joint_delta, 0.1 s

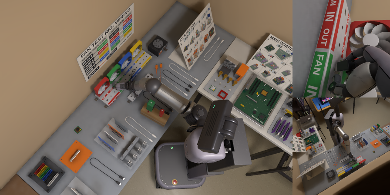R joints 106 34 -19 80 -31 35 -21, 506 -509 833, 18 -54 -82, 98 21 7, 7, tips 14 25 90, 15 54 92, 6 36 61, -8 33 55. Torso joints 825. Base. Camera 418 208 2443, -6 -36 -93, -100 5 5

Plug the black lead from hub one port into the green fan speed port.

R502499499501500499500503t500498500i500502500m500501502r500500501 B500500500
